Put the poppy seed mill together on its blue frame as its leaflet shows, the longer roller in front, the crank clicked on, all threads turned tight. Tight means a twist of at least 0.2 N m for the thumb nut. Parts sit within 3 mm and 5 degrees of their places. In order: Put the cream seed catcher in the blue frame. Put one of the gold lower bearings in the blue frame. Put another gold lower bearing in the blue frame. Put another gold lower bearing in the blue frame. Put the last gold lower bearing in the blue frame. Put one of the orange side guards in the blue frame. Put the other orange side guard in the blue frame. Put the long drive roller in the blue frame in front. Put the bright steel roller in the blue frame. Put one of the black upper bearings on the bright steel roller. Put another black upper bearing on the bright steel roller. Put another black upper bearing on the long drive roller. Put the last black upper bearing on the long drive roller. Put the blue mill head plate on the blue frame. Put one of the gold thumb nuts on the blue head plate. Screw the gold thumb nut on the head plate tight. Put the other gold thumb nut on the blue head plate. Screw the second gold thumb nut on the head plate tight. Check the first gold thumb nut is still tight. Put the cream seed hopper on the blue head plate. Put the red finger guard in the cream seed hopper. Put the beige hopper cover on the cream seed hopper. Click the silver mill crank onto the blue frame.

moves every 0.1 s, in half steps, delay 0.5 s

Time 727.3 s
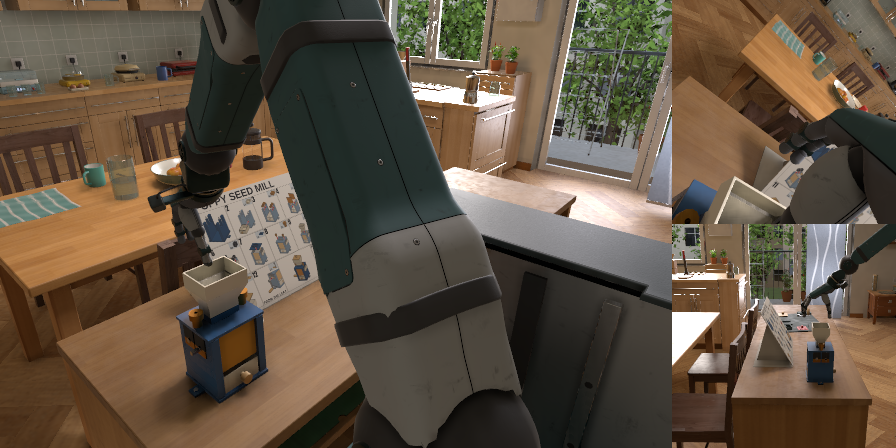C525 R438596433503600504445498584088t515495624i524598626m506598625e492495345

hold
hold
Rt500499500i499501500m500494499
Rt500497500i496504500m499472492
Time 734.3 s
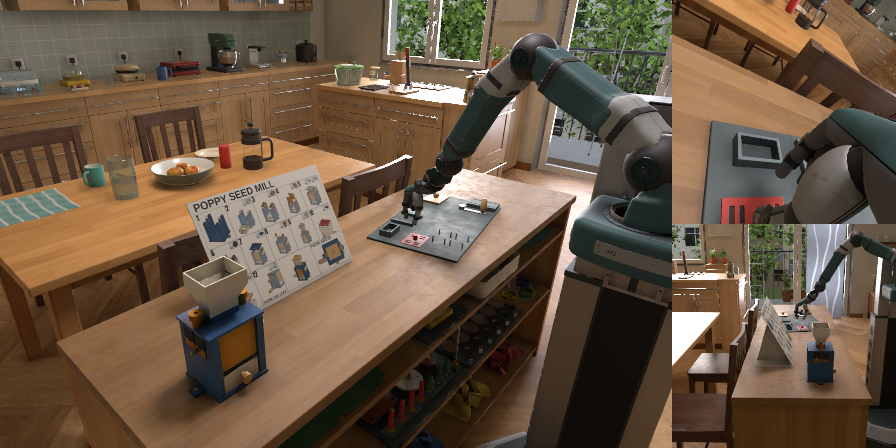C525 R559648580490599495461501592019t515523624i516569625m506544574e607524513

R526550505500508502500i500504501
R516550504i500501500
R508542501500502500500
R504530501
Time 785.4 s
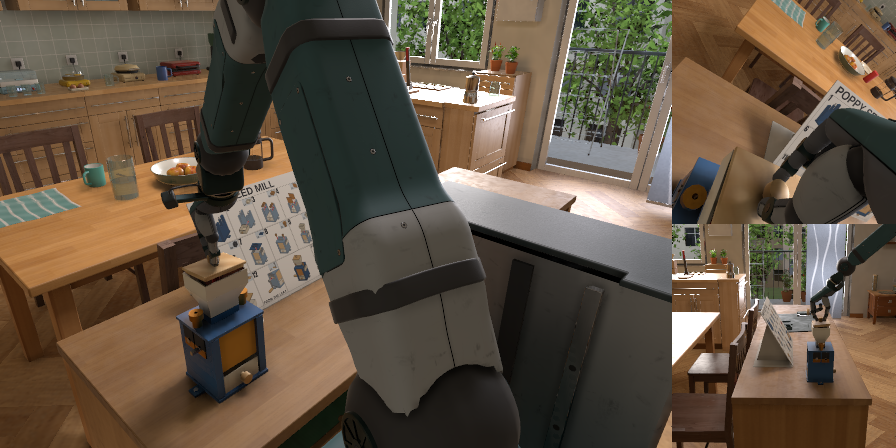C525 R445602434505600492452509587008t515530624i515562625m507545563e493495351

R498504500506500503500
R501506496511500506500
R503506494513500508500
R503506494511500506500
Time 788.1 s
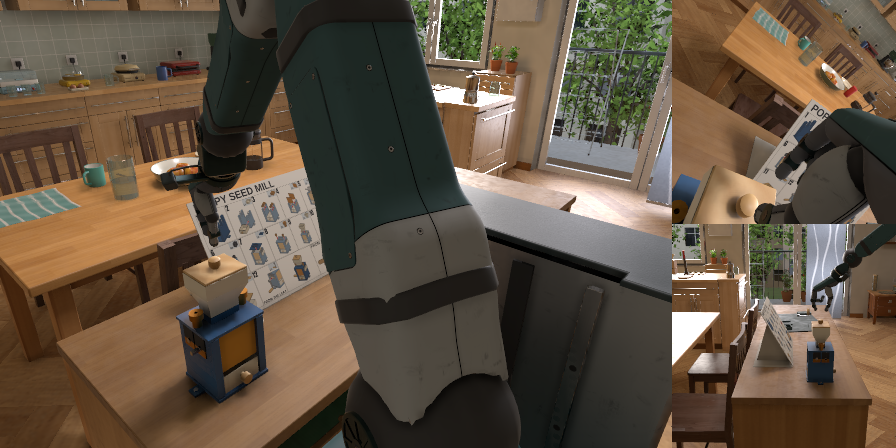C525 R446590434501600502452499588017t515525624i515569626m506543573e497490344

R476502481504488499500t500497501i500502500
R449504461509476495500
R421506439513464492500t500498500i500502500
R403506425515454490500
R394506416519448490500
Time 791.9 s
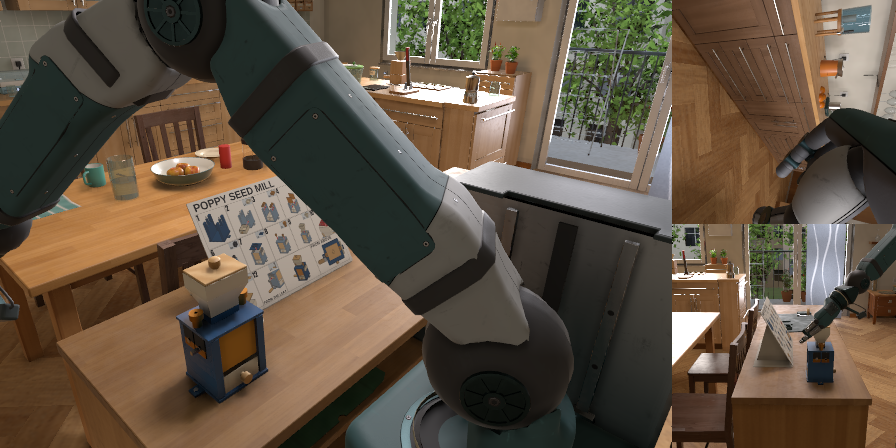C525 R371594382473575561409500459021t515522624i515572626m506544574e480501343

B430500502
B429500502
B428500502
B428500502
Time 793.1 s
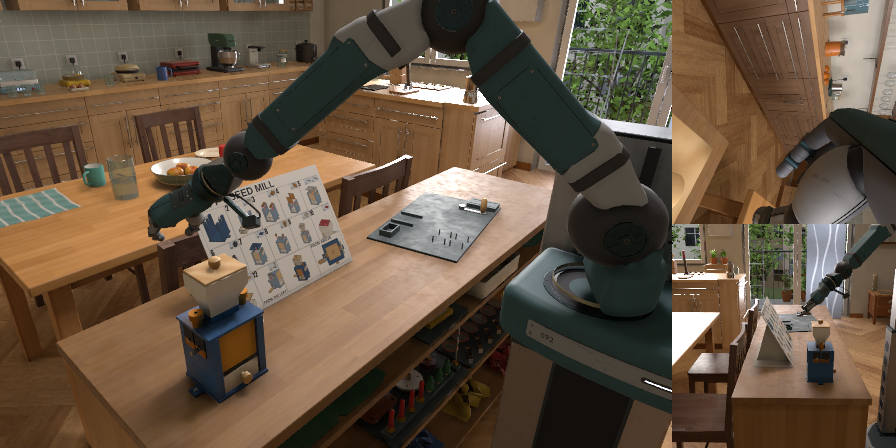C525 R431594444472575560410500457021t515522624i515572626m506544574e539501407

B444500499
B448500501
B451500502
B456500502
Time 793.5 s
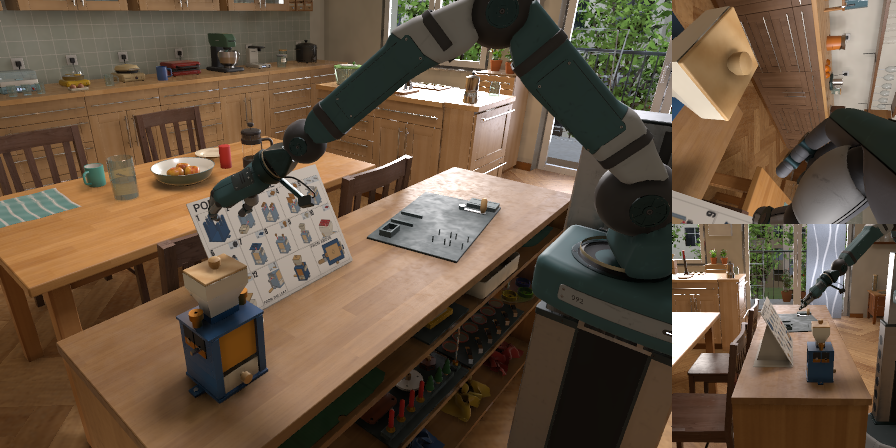C525 R451594465471575560410500457021t515522624i515572626m506544574e560501429

B461500501
B466500501
B472500501
B477500501
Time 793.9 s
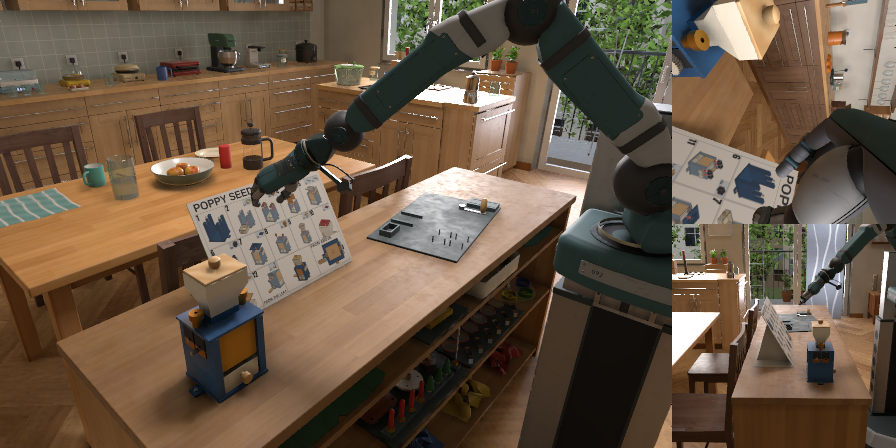C525 R467594483471575560410500457021t515522624i515572626m506544574e577501448

B483500500
B489500500
B495500500
B497500500
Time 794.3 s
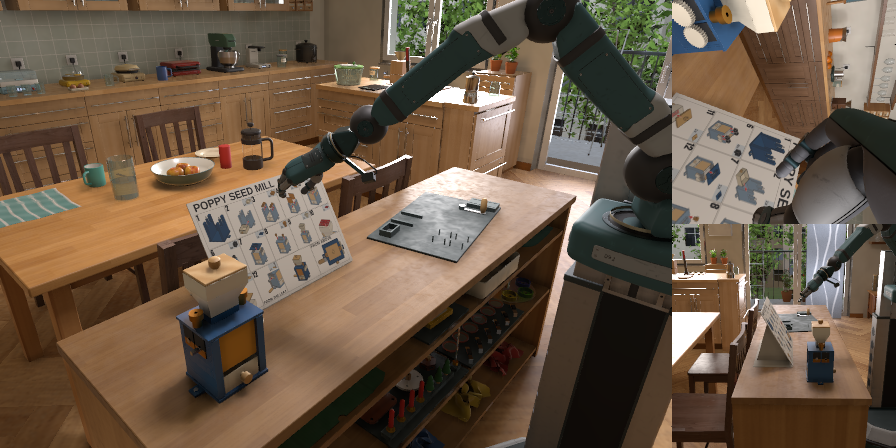C525 R479594496471575560410500456021t515522624i515572626m506544574e588501461

B494500500
B488500500
B481500500
B475500500
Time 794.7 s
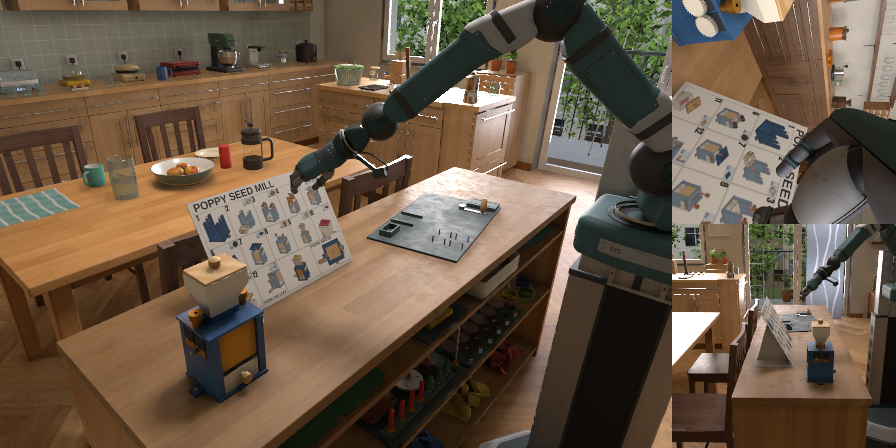C525 R484594502471575560410500456021t515522624i515572626m506544574e594501466

B470500500
B465500501
B460500501
B455500501
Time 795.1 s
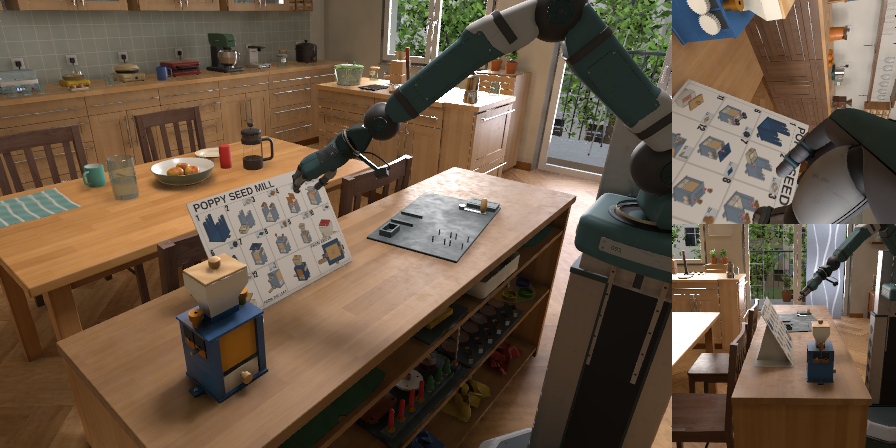C525 R486594504471575560410500456021t515522624i515572626m506544574e596501469

B450500500
B446500500
B442500501
B438500501
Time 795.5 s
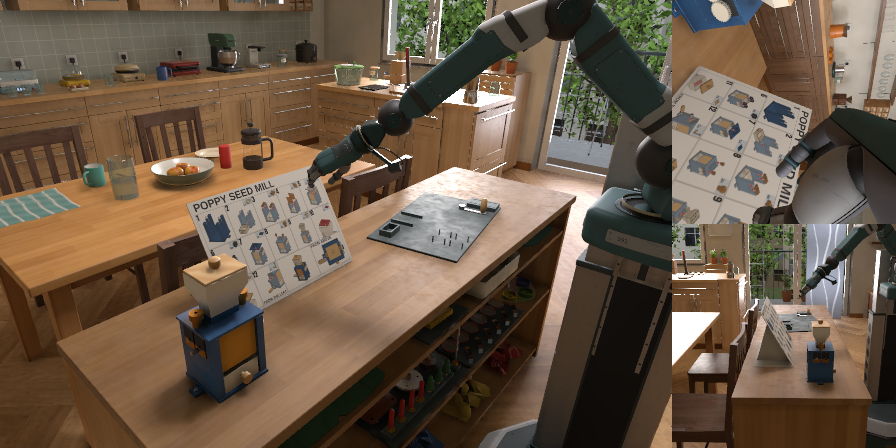C525 R495594513471575560410500456021t515522624i515572626m506544574e604501478

B435500501
B433500501
B431500501
B429500501
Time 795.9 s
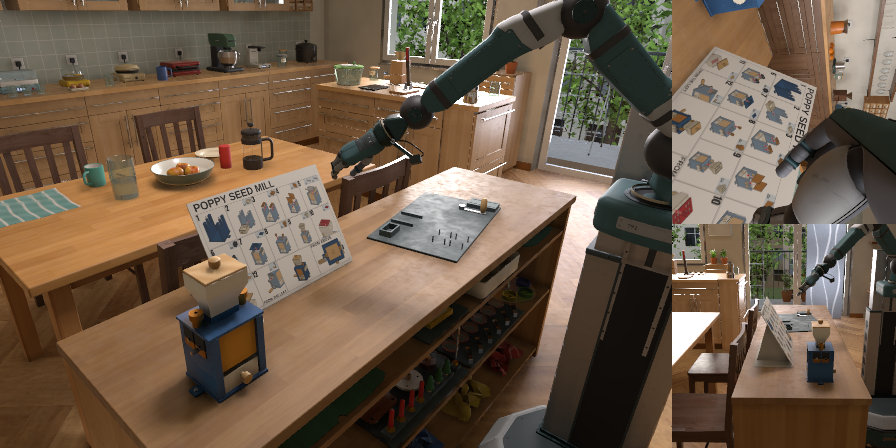C525 R509594529471575560410500456021t515522624i515572626m506544574e619501495

B428500501
B428500501
B427500501
B428500501
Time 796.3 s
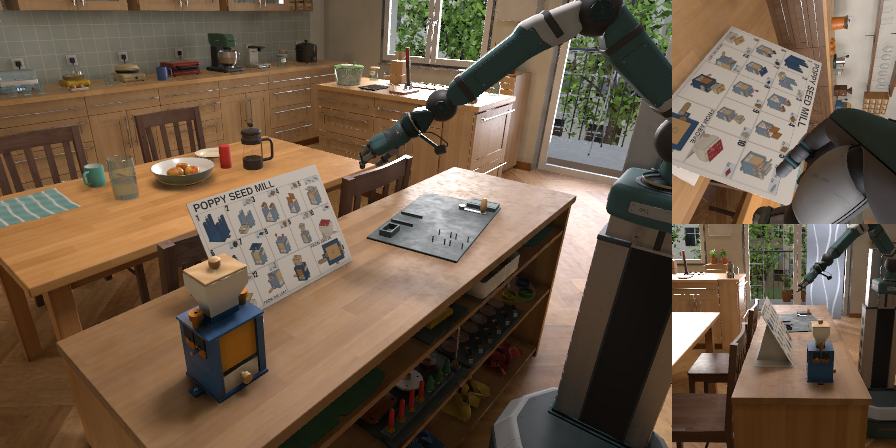C525 R527594550471575560410500456021t515522624i515572626m506544574e637501516

B429500501
B430500500
B431500500
B434500501
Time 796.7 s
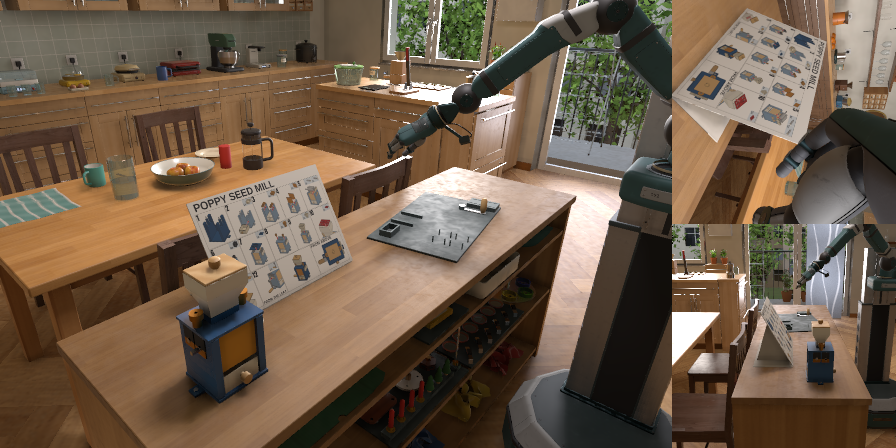C525 R548594574470575559411500455021t515522624i515572626m506544574e658501539

B437500501
B440500501
B443500501
B447500501
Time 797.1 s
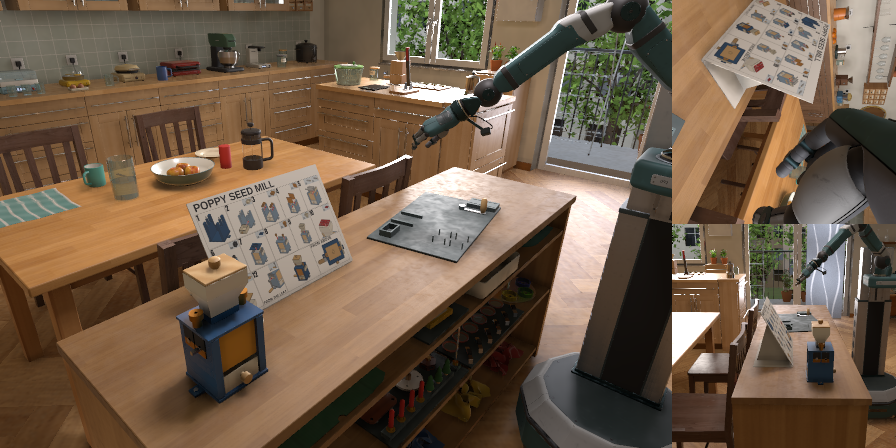C525 R569594597470575559411500455021t515522624i515572626m506544574e679501563

B452500500
B456500500
B461500500
B467500501
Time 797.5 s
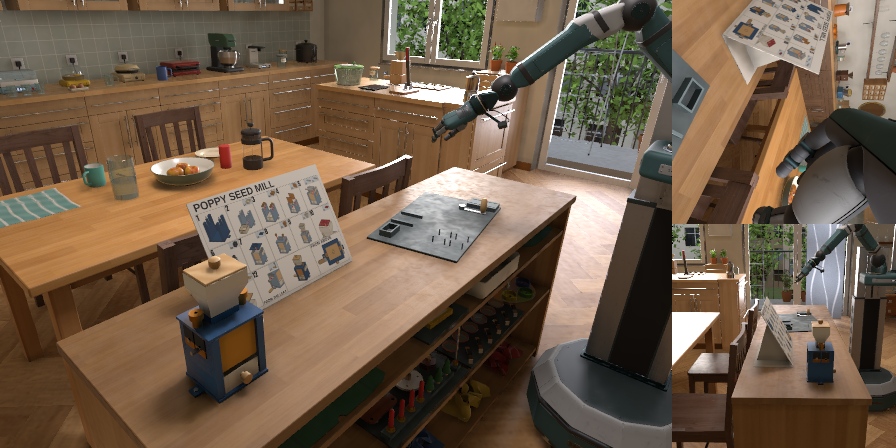C525 R587594618470575559411500455021t515522624i515572626m506544574e697501584

B472500500
B477500500
B483500500
B490500500
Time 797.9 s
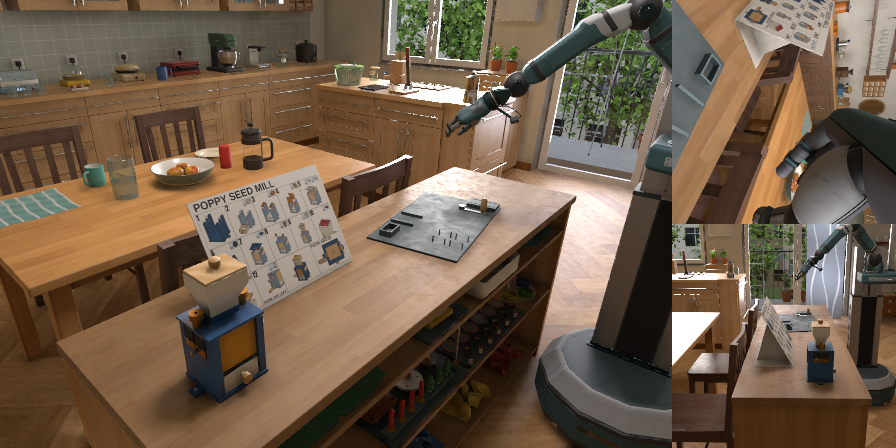C525 R601594634470575559411500455021t515522624i515572626m506544574e711501601

B496500500
hold
hold
hold
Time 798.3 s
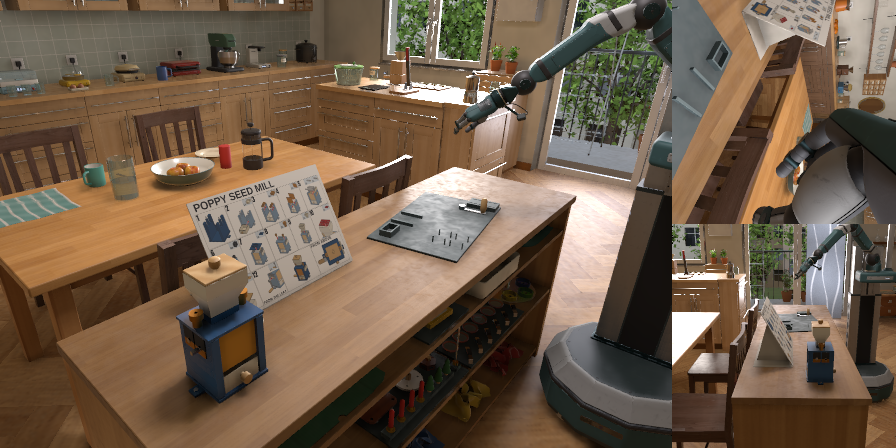C525 R610594644470575559411500455021t515522624i515572626m506544574e720501610

R502528500
R500562500
R500594500
R502616500
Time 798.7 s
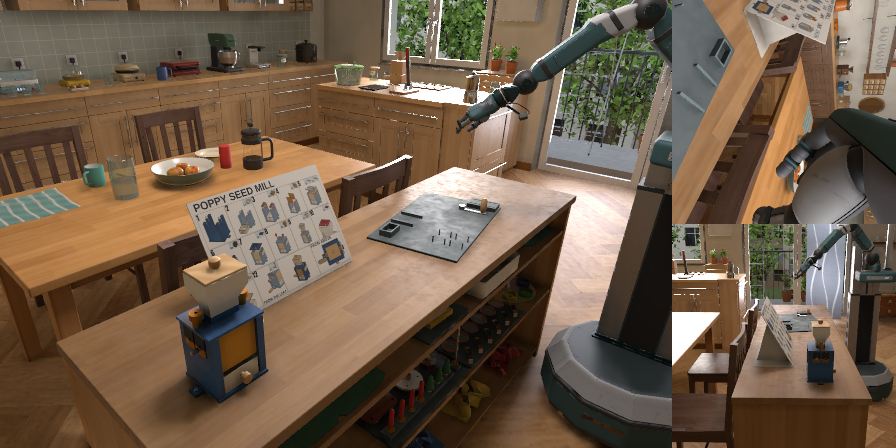C525 R611594646470575559411500455021t515522624i515572626m506544574e721501612

R502630498
R502632498
R502626498
R502616498
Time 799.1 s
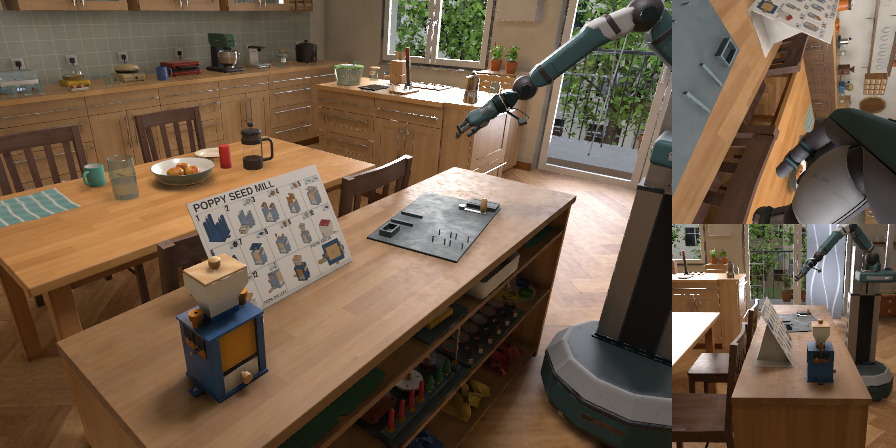C525 R612601646470575559411500455021t515522624i515572626m506544574e719504613

R502590498
R502560498
R502530498
R500508498
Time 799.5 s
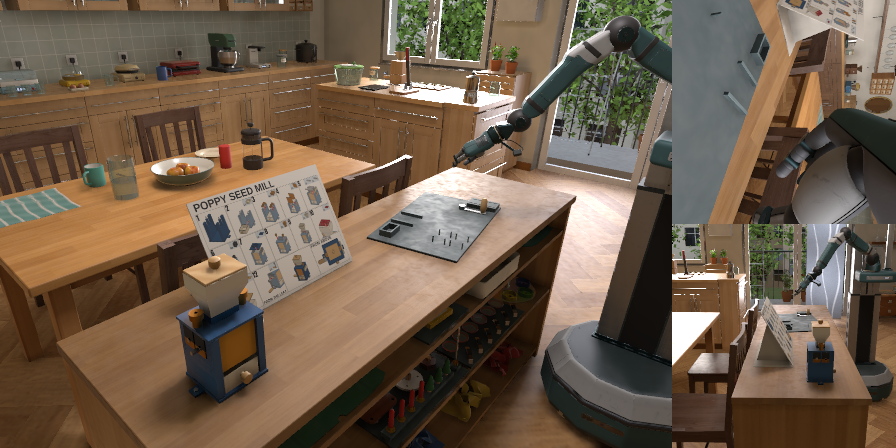C525 R612628646470575559411500455021t515522624i515572626m506544574e707519616

hold
hold
hold
hold
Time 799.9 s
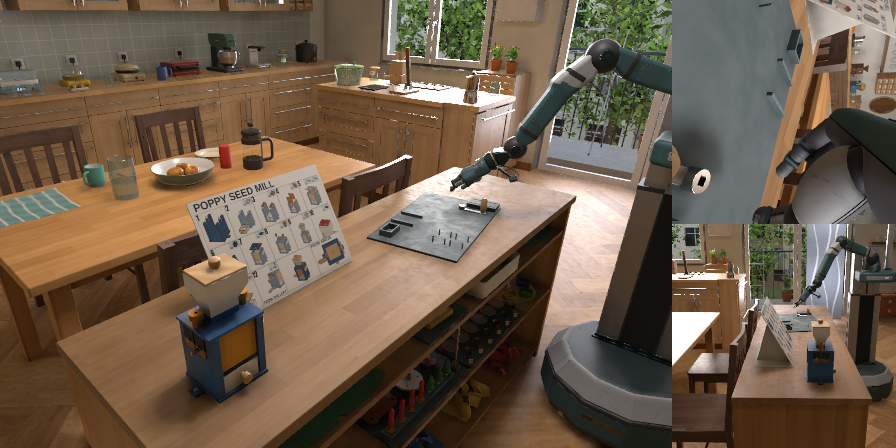C525 R612648646470575559411500455021t515522624i515572626m506544574e700533618

R517522496
R531542492498502500500
R527552493
R519554496
R508546499
R502532498
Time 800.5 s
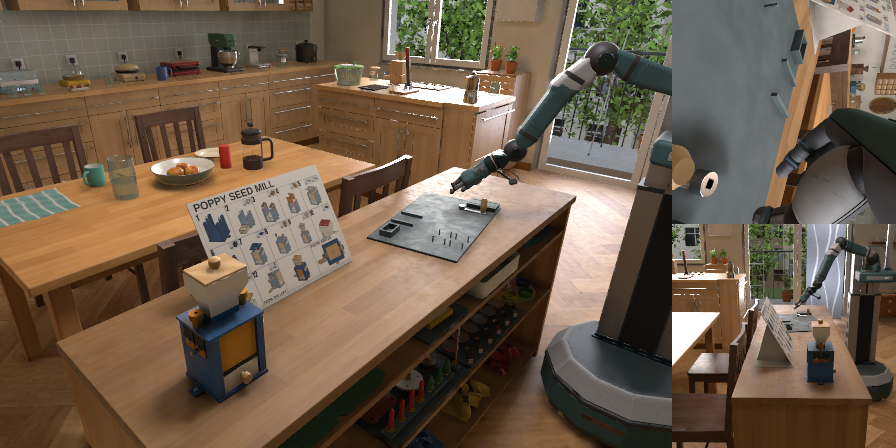C525 R612649646470575559411500455021t515522624i515572626m506544574e700534618

R502516498
R502506500500500500500
hold
R500502500500500500500
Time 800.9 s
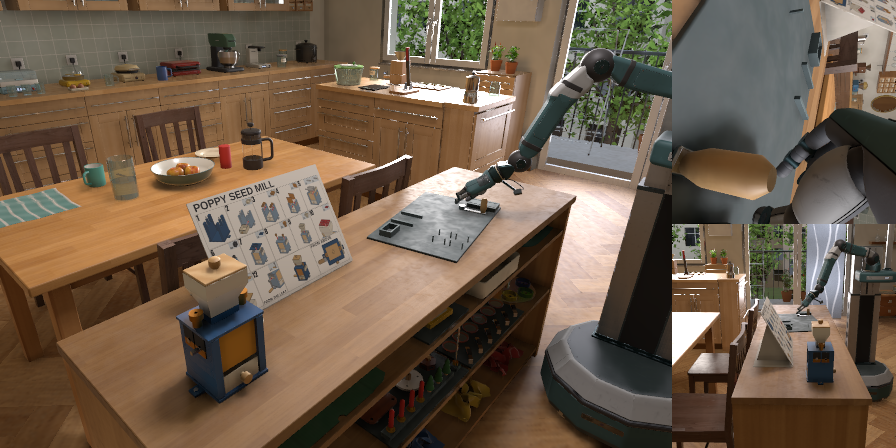C525 R618660645471575559410500456021t515522624i515572626m506544574e698540619

hold
hold
hold
Rt501499501
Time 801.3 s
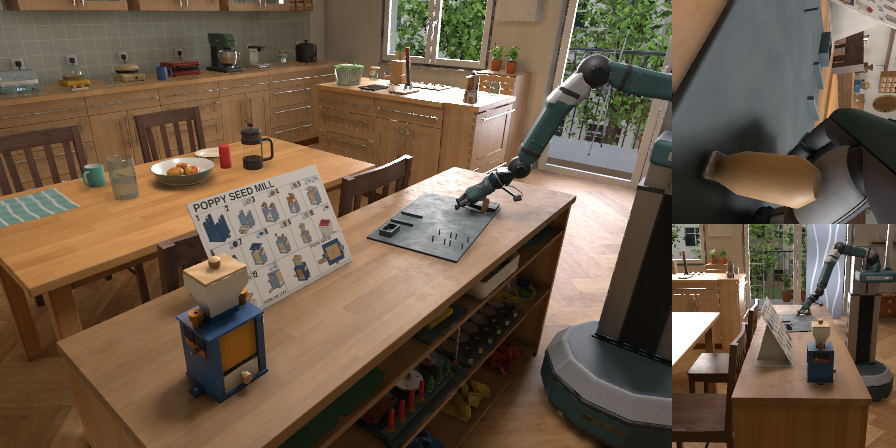C525 R618664644471576559410500456021t515522624i515572626m506544574e697543619

Rt500505500i499495500
Ri500495500
Rt500506500i500494500
Rt500505500i500500499
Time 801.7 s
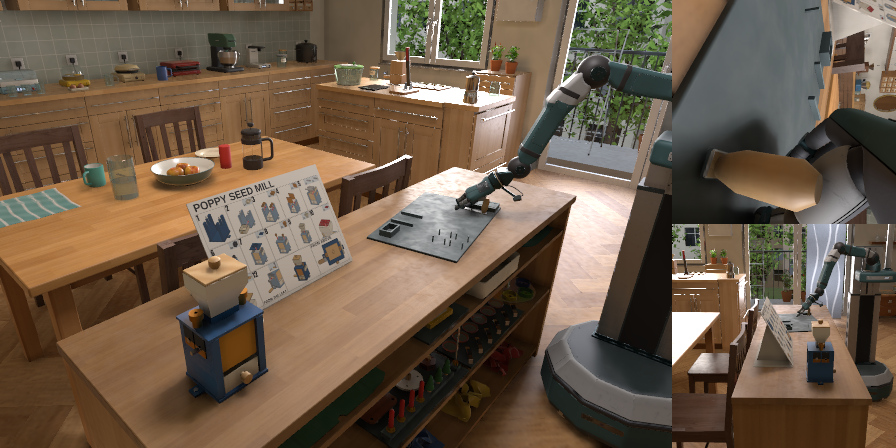C525 R618664645471576559410500456021t515522624i515572626m506544574e697544619

Rt500504500i500502500
Rt500505500
Rt500504500
Rt500505500
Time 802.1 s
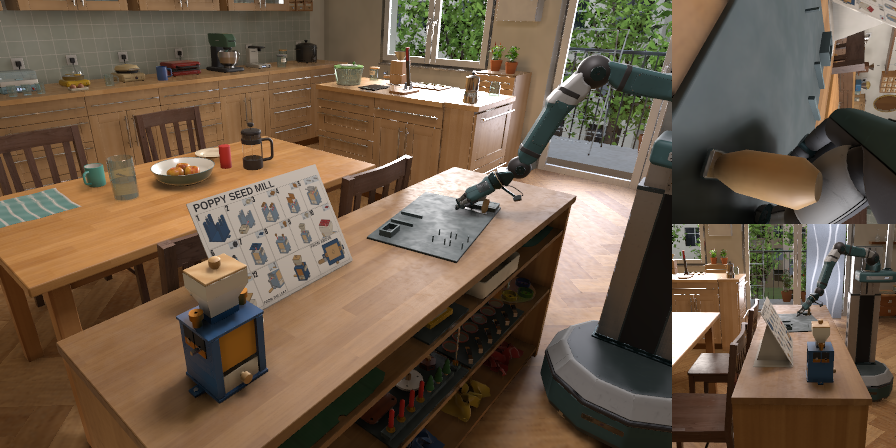C525 R618664645471576559410500456016t515525624i515569626m506544574e697544619

Rt500505500
Rt500505500
Rt500505500
Rt500505500
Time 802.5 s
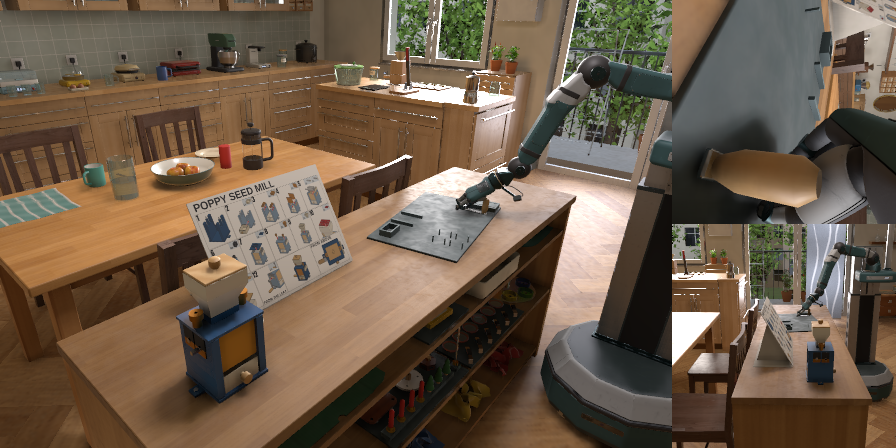C525 R618664644471576559410500456011t515530625i515569626m506544574e697544619

Rt500505500
Rt500501499i500497499
Rt501504498i501493499m500500498
Rm500500497
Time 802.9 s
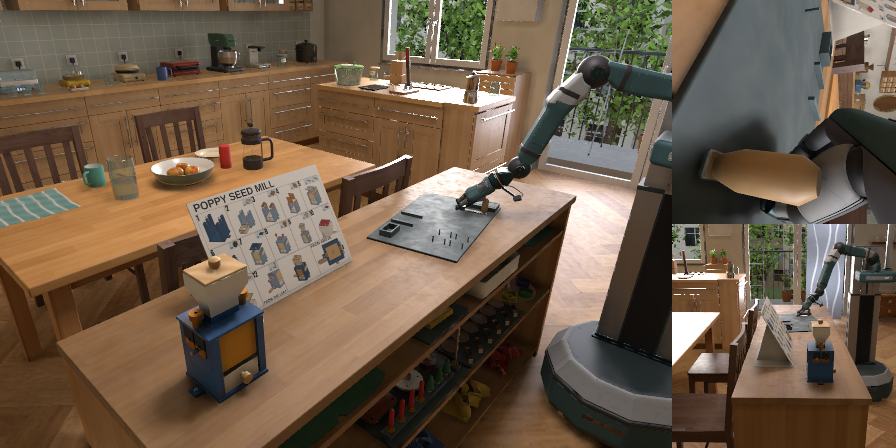C525 R618664644471576559410500456005t515536625i515569626m506544574e697544619

R500498500496504497500m500500497
R500498502487510494500i500496499m500500497
R497498504475518491500m500500497
R496496503467528488500t500502499i500497499m500500497
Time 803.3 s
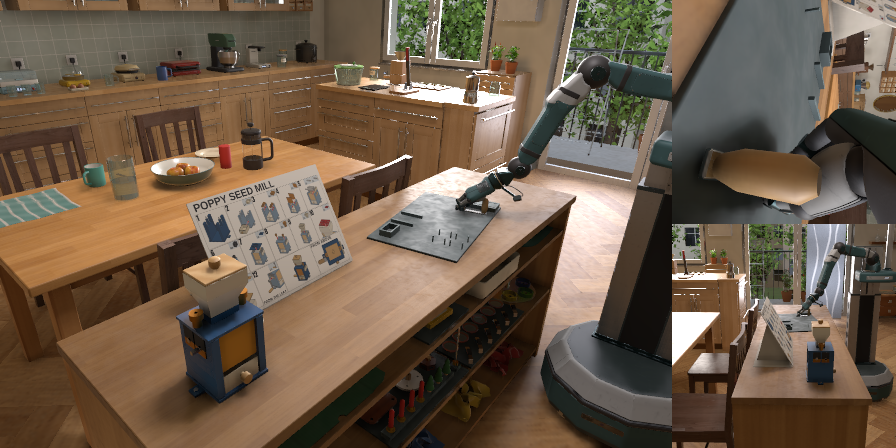C525 R618664644471576559410500456001t515541625i515569626m506544574e697544619

R495496505461536489500m500500497
R495496507459540491500t500502499i500498499m500500497
R495496507461544493500t500503499i500497499m500500497
R495498505462546497500t500503499i500497499m500500497
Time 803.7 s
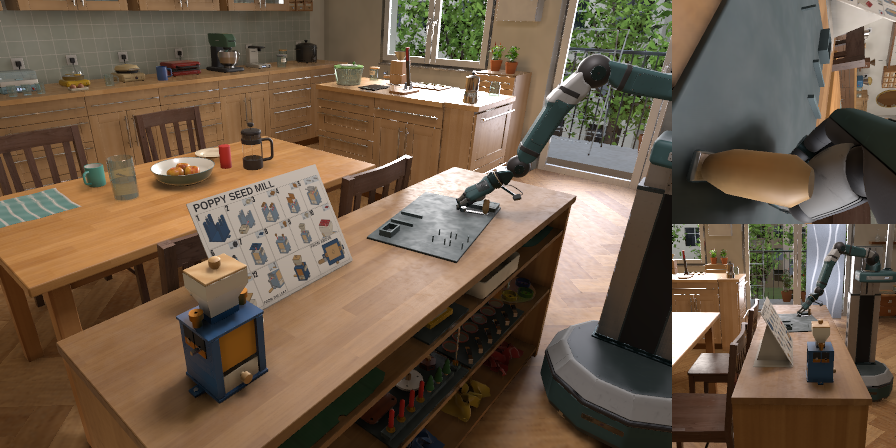C525 R618664645475579556409500459000t515543623i516564625m507544571e697543619

R497498506464546501500t501504499i501496499m500501498
R499498508465548504500t501504499i501496499m500501498
R501498508465548507500t499495503i499503502m500499507
R501500506466548510500t499496502i499502502m499498511
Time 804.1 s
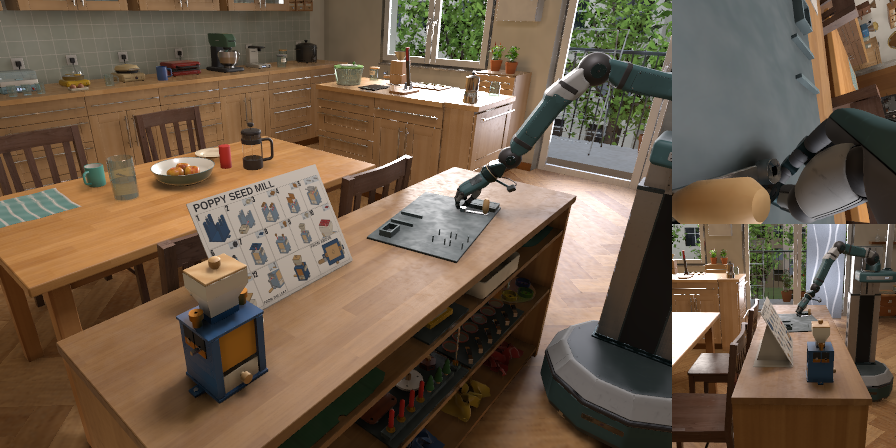C525 R618664645493593536401499483000t516545622i516561624m507544567e698542621

R503500504468548514500i499500502
R505500507469548518500i500496500
R505502507473542519500i501495500m500501501
R504502503485524510500i501494500
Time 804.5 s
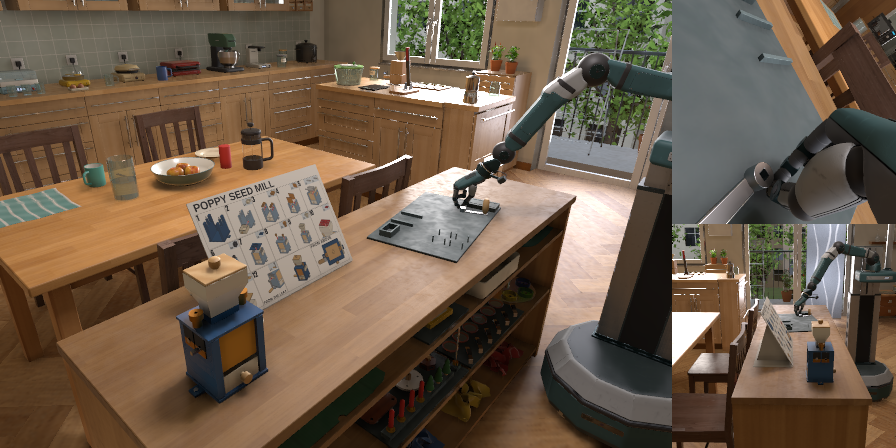C525 R618664645501600508402500519000t516547622i516559623m507545564e699542623

R502500500i500495500
R500500500500500500500i500494500
Rt501503499i501495498
R500496500500500500500t501508498i502491497m500500497
